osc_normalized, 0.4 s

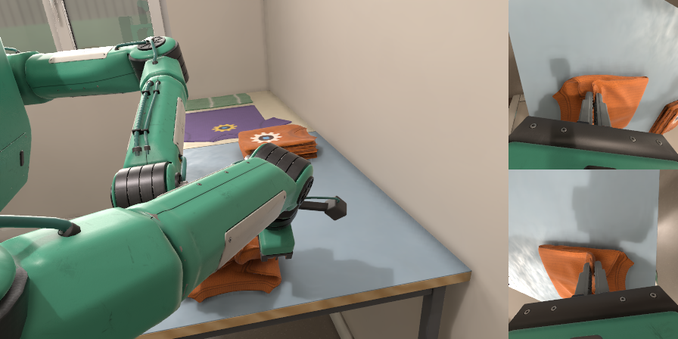R 579 -179 51, -1 48 -88, -11 -87 -48, 6. L 441 -162 50, 12 46 -88, 10 87 48, 4. Base. Camera 475 -685 428, 17 90 -40, 97 -22 -9

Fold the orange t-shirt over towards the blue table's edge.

[-0.004, -0.046, -0.054, 0.035, -0.005, 0.001, 0.88, -0.001, -0.045, -0.060, 0.037, -0.019, 0.000, 1.00, 0.000, 0.000, 0.000]
